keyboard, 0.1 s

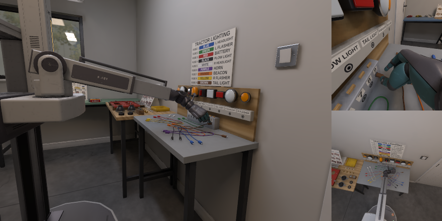R 271 236 1028, 58 77 27, 42 0 -91, 4, tips 15 31 122, 16 65 123, 7 33 76, -8 29 69, -17 31 59. Base. Camera 1074, 0 17 99, 100 -2 0

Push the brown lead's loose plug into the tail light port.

> a11 r12 s11 e2 middle 0 0 1 ring 0 1 3
